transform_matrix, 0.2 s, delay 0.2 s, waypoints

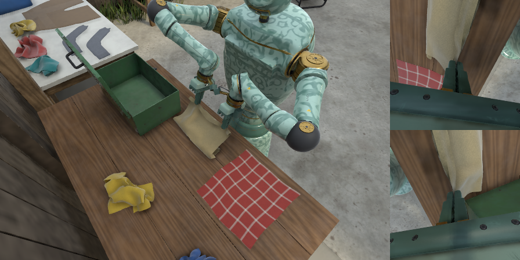R 379 -68 110, 29 0 -96, 96 0 29, 2. L 379 119 110, 29 1 -96, -96 -1 -29, 2. Base. Camera 826 496 863, -36 -47 -81, -78 62 -2
right matrix: 0.003 0.957 0.289 0.379 1.000 -0.003 0.000 -0.068 0.001 0.289 -0.957 0.110; gripper: 0.002
left matrix: 0.012 -0.957 0.291 0.379 -1.000 -0.008 0.012 0.119 -0.009 -0.291 -0.957 0.110; gripper: 0.002
base: 0.000 0.000 0.000

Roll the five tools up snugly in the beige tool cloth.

right matrix: 0.004 0.946 0.323 0.365 1.000 -0.004 0.000 -0.068 0.002 0.323 -0.946 0.081; gripper: 0.001
left matrix: 0.003 -0.949 0.316 0.365 -1.000 0.001 0.013 0.119 -0.013 -0.316 -0.949 0.081; gripper: 0.001
base: 0.000 0.001 0.000
